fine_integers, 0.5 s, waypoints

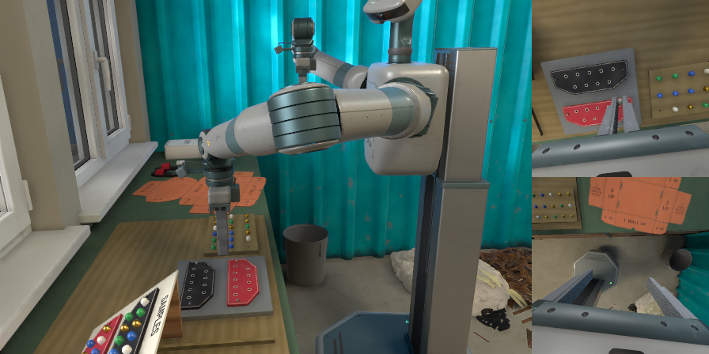R 324 -261 336, 0 0 -100, 0 -100 0, 128. L 506 336 77, 0 -1 -100, 17 -99 1, 11. Base. Camera 300 1240 537, 10 -95 -29, -99 -10 -3
32443,-26098,33596,31411,8,-36,12800,50599,33648,7670,31221,2694,19,1099,0,0,0

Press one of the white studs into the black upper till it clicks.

32428,-26089,33591,31407,8,-31,12800,54844,45533,7365,31273,2707,89,23,3,6,4
